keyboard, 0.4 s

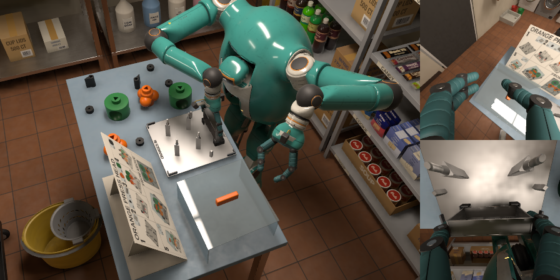R 53 1286 1082, 4 100 -1, -40 2 92, 126, tips 0 -74 145, 12 70 146, -12 70 146. L 203 997 654, -40 74 -55, -82 -1 58, 39, tips 0 29 146, 12 -27 147, -12 -27 147. Base. Camera 1376, 3 79 61, 100 -3 0

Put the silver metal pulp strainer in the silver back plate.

R> f9 x14
